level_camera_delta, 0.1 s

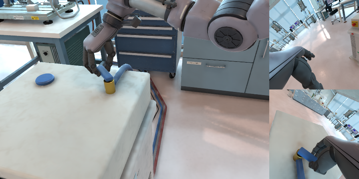R -123 331 583, 0 100 0, -87 0 -49, 18, tips 15 31 124, 22 64 125, 5 64 125, -12 64 122, -31 60 109. L -366 205 -256, 0 100 0, 96 0 -30, 96, tips 15 12 123, 26 -105 124, 5 -106 125, -16 -106 122, -40 -102 103. Camera 453, -4 58 82, 100 7 0

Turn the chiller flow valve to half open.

R499499500500501500501t500499500i500501500m500501500r500501500l500501500 L500500500
